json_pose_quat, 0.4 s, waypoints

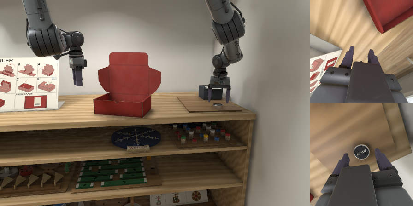R 427 -514 52, 17 -5 -98, -28 -96 0, 80. L 392 203 151, 0 0 -100, -88 -48 0, 45. Base. Camera -718 -128 324, 97 -4 -24, -4 -100 0
{"right": {"position": [0.427, -0.514, 0.052], "rotation": [0.013, 0.986, -0.140, 0.087], "gripper": 0.080}, "left": {"position": [0.392, 0.203, 0.151], "rotation": [0.001, -0.860, 0.510, -0.001], "gripper": 0.045}, "base": [0.000, 0.000, 0.000]}

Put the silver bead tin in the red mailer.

{"right": {"position": [0.427, -0.513, 0.041]}}
